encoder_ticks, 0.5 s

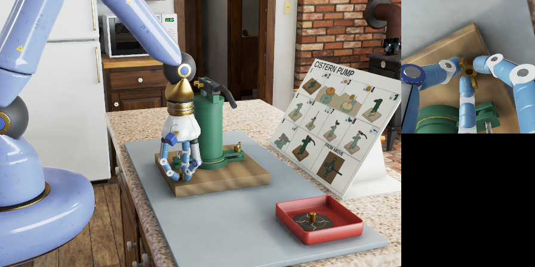R joints -3 20 1 122 -1 38 -118, 437 23 965, 0 0 -100, -53 85 0, 13, tips 0 -13 146, 13 8 146, -13 6 146. Torso joints 588. Base. Camera 193 -940 1377, 28 91 -30, 96 -29 -2
2014,2280,2056,3436,2040,2477,707,13,0,-13,146,13,8,146,-13,6,146,588,0,0,2048

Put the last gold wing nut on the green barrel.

1985,2192,2075,3417,2032,2550,754,0,0,-6,142,1,0,139,-4,2,140,588,0,0,2048
